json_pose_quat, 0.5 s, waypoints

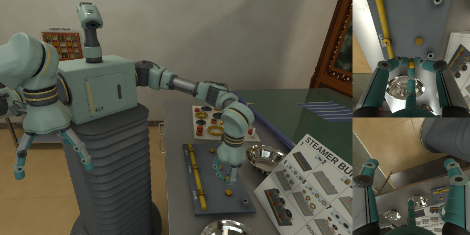R 367 -266 317, 0 0 -100, 0 100 0, 142, tips 0 -82 147, 71 41 147, -71 41 147. L 581 172 125, 0 0 -100, 18 98 0, 11, tips 0 15 146, 12 -6 145, -11 -7 145. Base. Camera 853 -349 641, -64 62 -45, 69 72 2
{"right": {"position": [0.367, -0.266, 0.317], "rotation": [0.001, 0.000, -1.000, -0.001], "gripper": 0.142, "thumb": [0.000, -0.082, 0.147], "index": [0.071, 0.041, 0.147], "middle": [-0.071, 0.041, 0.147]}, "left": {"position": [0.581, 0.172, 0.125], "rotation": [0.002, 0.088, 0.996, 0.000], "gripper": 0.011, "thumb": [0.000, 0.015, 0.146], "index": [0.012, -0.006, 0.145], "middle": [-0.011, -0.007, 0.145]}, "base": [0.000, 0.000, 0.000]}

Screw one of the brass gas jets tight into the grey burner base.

{"right": {"position": [0.367, -0.265, 0.317]}, "left": {"position": [0.579, 0.206, 0.081], "rotation": [0.000, -0.311, 0.951, 0.001], "gripper": 0.000, "thumb": [0.000, 0.000, 0.138], "index": [-0.003, 0.004, 0.136], "middle": [0.003, 0.004, 0.136]}}
